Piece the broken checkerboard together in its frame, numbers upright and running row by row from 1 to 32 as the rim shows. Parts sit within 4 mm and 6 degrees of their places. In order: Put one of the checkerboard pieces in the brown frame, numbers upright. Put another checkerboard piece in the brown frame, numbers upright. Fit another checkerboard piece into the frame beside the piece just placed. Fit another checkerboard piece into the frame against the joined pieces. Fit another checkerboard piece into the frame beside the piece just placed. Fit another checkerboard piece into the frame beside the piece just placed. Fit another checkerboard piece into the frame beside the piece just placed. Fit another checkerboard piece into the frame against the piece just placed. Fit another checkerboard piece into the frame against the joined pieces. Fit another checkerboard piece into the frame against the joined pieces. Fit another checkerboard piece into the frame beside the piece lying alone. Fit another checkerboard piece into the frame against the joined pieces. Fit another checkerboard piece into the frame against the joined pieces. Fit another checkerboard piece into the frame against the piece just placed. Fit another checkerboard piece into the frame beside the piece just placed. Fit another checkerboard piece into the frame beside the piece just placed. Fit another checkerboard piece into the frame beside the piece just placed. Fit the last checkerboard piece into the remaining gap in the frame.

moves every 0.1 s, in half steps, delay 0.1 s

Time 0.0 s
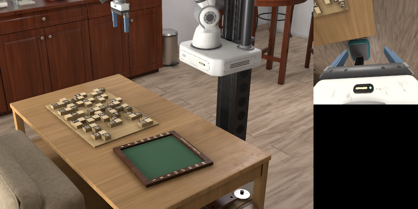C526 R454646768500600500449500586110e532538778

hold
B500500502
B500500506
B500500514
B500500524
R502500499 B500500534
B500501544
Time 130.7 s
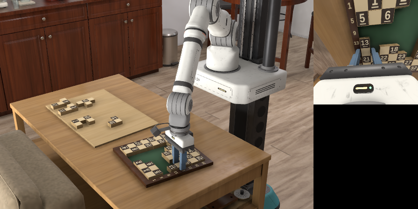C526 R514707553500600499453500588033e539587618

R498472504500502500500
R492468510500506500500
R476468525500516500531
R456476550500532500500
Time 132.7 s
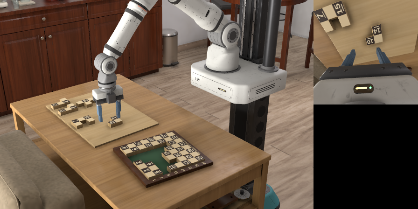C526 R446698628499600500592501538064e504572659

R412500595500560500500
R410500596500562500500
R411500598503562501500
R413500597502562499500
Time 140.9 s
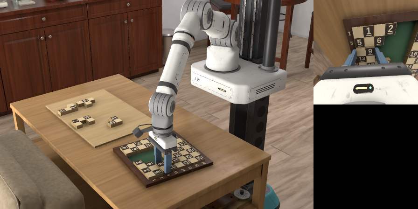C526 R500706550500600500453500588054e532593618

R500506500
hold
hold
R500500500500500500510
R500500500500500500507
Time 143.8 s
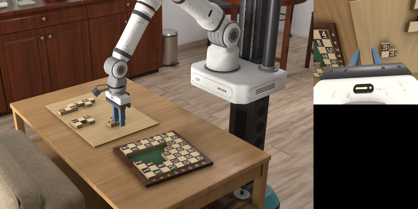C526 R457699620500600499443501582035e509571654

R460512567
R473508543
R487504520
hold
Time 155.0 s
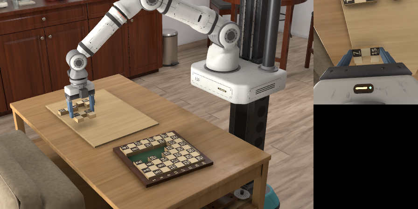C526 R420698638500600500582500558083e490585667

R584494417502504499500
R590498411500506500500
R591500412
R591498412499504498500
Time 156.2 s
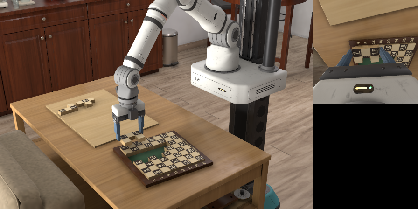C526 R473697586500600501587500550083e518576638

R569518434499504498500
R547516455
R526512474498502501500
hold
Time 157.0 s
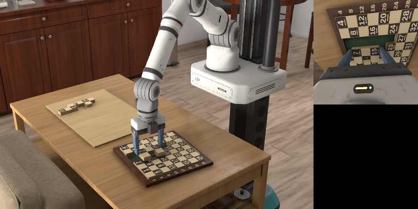C526 R488702571500600500588500547083e525581629

R498500501
R498502501
R500506500
R500506500
R500508500
R500510500
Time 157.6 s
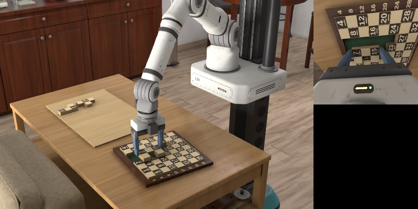C526 R488703571500600500588500547083e525581629

R502512499
R502512499
R502510499
R502510499
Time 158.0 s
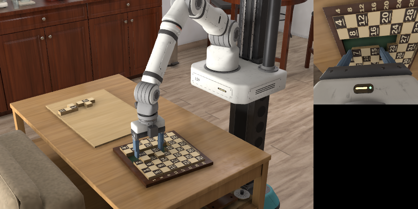C526 R488705571500600500588500547083e525583628

R502508499
R500506500
R500502500
hold
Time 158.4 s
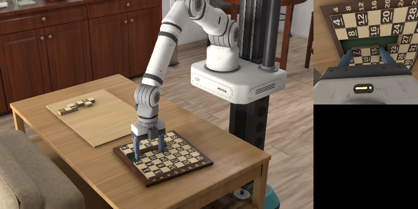C526 R488707571500600500588500547083e525584627

hold
R500500500500500500510
R500500500500500500506
hold
hold
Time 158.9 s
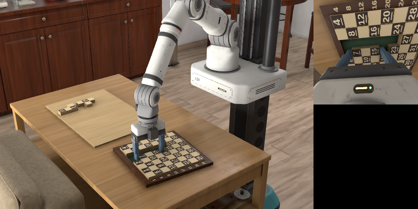C526 R488707571500600500588500547089e524584627

R501496502
R501492502
R500486500
R500480500
R498472504
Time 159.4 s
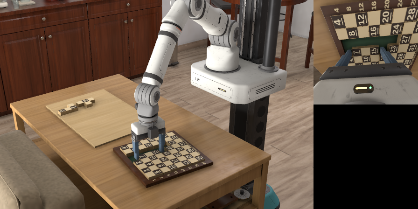C526 R488706571500600500588500547089e525583628

R492468510
R474470526500498500503
R455476548
R433484570500498500500
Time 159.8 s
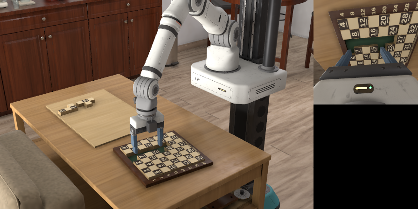C526 R486700573500600500588500548089e525579631

R420490585500496500500
R411496594
R410498596500496500500
R410500596
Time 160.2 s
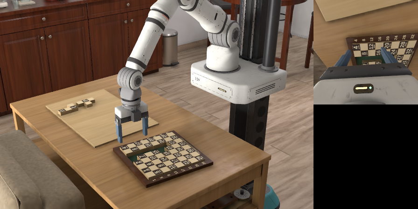C526 R471698589500600500587500550092e517576640

R410500596501496502500
R410500596501496502500
R409500595
R409500595500496500500
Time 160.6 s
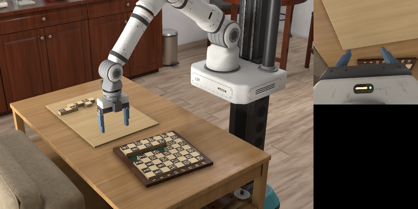C526 R453698609500600500585501552092e507576650

R410500596
R410498596500496500500
R410500596
R409500595503496501500
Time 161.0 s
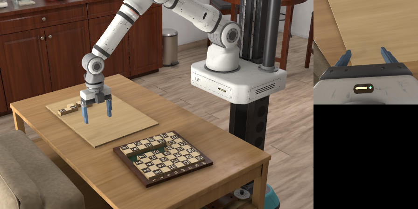C526 R435698628500600499584500554092e497579661

R409502595503496501500
R409504595501496502500
R410508596498496501500
R416510590
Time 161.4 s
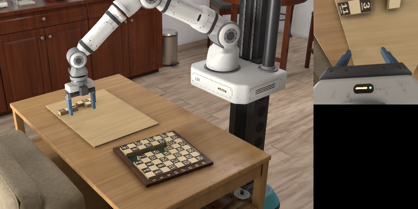C526 R416698647500600500583500556092e488586672

R425512579500498500500
R442512561501498502500
R464510540501498502500
R483506518
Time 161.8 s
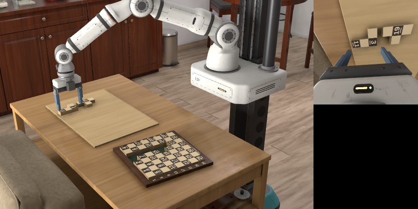C526 R401701664500600500582500558092e480596681

hold
hold
hold
R500498500
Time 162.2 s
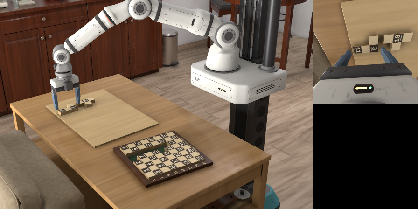C526 R399702666500600500581500558092e479599682

hold
R500504500
R500514500
R500522500
R500522500
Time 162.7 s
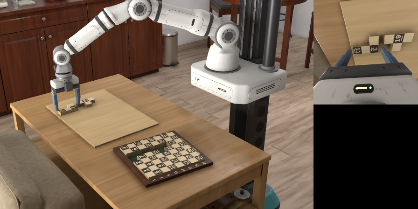C526 R399703666500600500581500558092e479599682

R500518500
R500512500
R500506500500500500481
hold
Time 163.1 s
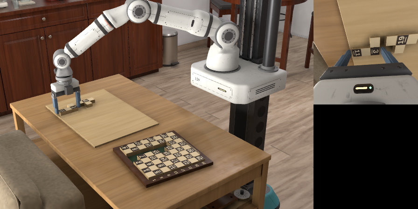C526 R399707666500600500581500558092e478602682

hold
hold
hold
hold
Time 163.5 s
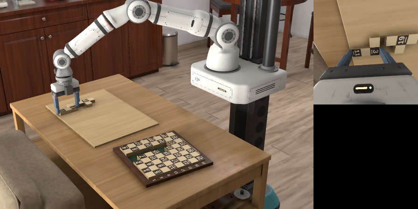C526 R399707666500600500581500558082e478602682

R500496500
R500488500
R501478502
R503470501
R505466497500496500500
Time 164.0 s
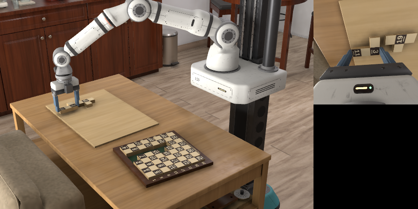C526 R399704666500600500581500558082e479600682

R508466490500492500500
R519472478500478500500
R536480460500462500500
R554486439500444500500
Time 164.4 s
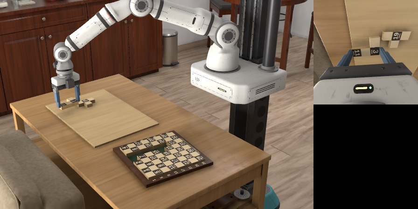C526 R402698663500600500575500566082e481595681

R567492423502430499500
R573496417502422499500
R574498416499420498500
R574498416499422498500
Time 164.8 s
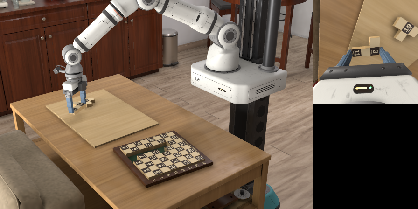C526 R415697648500600501535500594082e487587673

R574500416499422498500
R574498416500420500500
R573498417500420500500
R573498417500422500500
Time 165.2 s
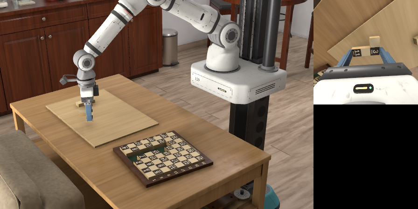C526 R429697631500600500480500598082e494581664

R574500416499422498500
R574500416499420498500
R574500416499420498500
R574500416500422500500
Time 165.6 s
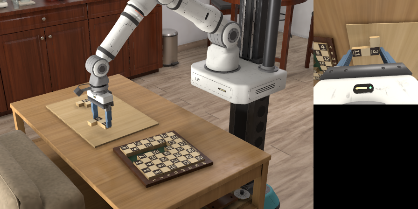C526 R444697614500600500431500573082e502578655

R574500416500422500500
R573498417498420501500
R573500417499420498500
R573504417499422498500
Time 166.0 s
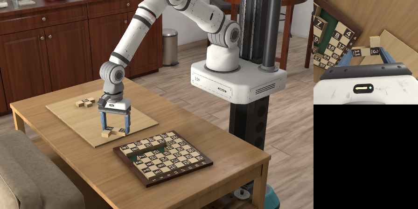C526 R459697597500600500403499525082e510577645

R574512416499422498500
R569516419498426501500
R561520429500434500500
R546518446500448500500
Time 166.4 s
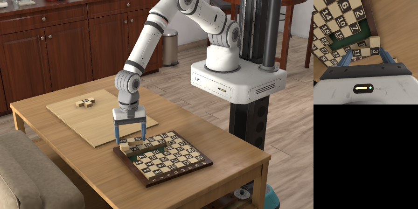C526 R473699580500600500404500473082e517580636

R532514468499468498500
R515508483497484499500
hold
hold
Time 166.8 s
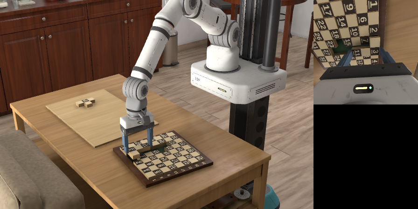C526 R479702574500600500412500453082e520583631

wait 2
R500500500
R500502500
R500506500
R501506502
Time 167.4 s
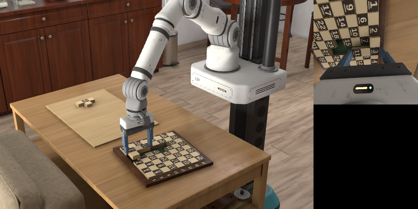C526 R478702574500600500412500453082e520583631

R501510502
R500510500
R500512500
R500512500
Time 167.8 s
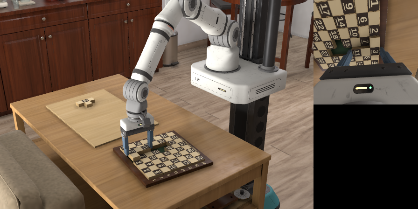C526 R479704574500600500412500453082e520584630

R500512500500498500500
R501510497
R501506497
R500506500
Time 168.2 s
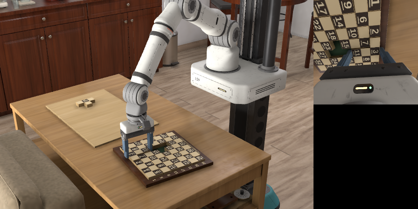C526 R478707574500600500412500453082e519586629

hold
hold
hold
R500502500500500500510
R500502500500500500507
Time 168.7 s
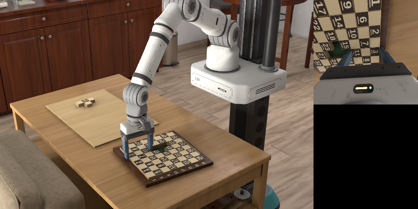C526 R479707573500600500412500452082e519586629

hold
hold
R500496500
R500492500
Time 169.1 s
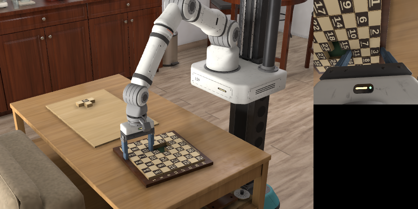C526 R478708573500600500412500452089e519587629

R500484500
R501478502
R499472506
R495468510500504500500
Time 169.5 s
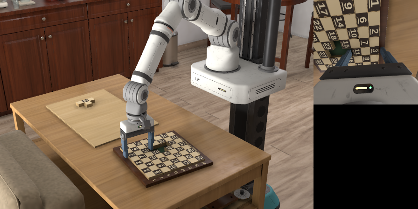C526 R478705573500600500412500452089e520585630

R484470530500512500475
R469476556500522500500
R453484583500530500500
R443490599500536500500
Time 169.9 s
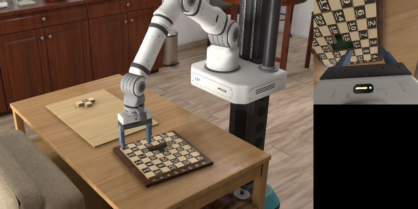C526 R475699579500600500409500459086e519580634

R438496607500540500500
R437498610502542499500
R437500612503542501500
R437498612501542502500
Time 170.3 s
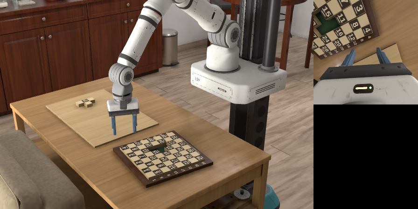C526 R464698600500600499401500485064e512574645

R439498611500542500500
R439500611500542500500
R436500611502542499500
R437500612503542501500
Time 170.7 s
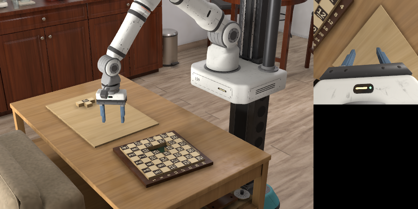C526 R451698623500600499401500515064e505572658

R439500611501542502500
R439500611500542500500
R437500610500542500500
R436500611502542499500
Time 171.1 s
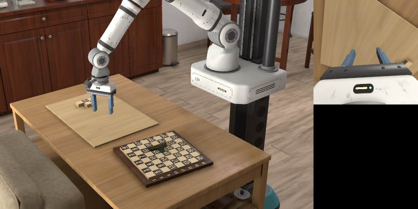C526 R439698645500600500410500543064e498572670

R437504610503542501500
R439506611501542502500
R441510605500540500500
R447512594500536500500
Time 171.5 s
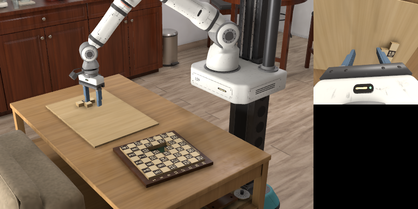C526 R426699668500600500426500567064e491576682

R459512569500526500500
R476510544501516502500
R488506522501508502500
hold
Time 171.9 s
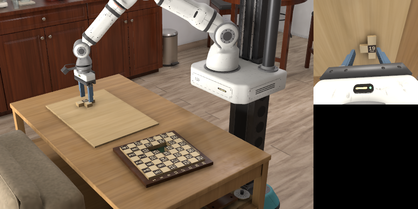C526 R418701683500600499441501581064e487581691

hold
hold
hold
hold
R500506500
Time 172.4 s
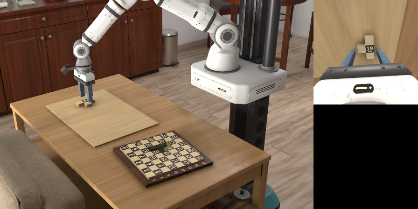C526 R417702684500600500442500581064e486581691

R500514500
R500520500
R500518500
R500512500
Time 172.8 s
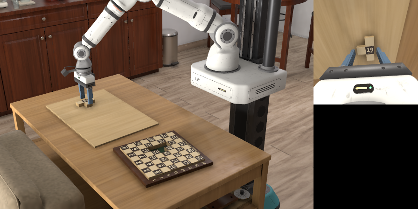C526 R417705684500600500442500581064e485583691

R500508500500500500481
hold
hold
hold
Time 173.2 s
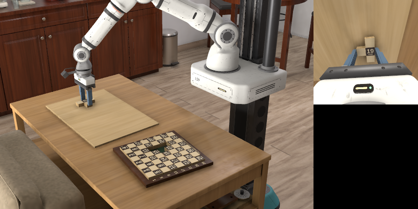C526 R417706684500600500442500581055e485584691

hold
R500492500
R500484500
R500474500
R502468499
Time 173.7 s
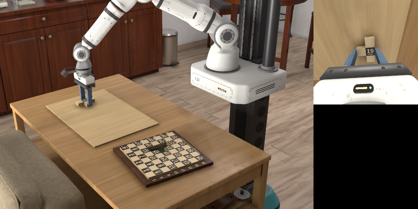C526 R417705683500600500442500581054e485583691

R506466494
R515468483
R533476459500502500500
R551482436
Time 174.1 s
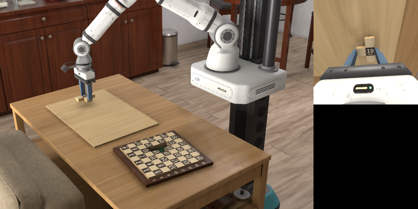C526 R418699682500600500442500581054e488579691

R569490415502502499500
R578494404499504498500
R583498396499504498500
R585498395499504498500
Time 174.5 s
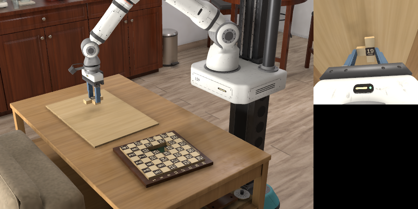C526 R431696666500600500443500582054e495572682

R583498396
R584498398500504500500
R584500398
R584500398500504500500
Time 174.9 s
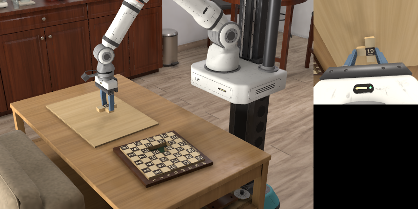C526 R447696645500600500445500584054e503567670

R583500396
R583500396499504498500
R583500396
R584498398499504498500
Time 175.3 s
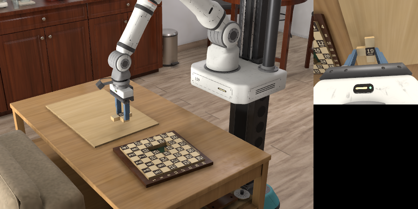C526 R464696624500600501448499585054e512565658

R584500398
R583502396500504500500
R583508396500504500500
R581514397
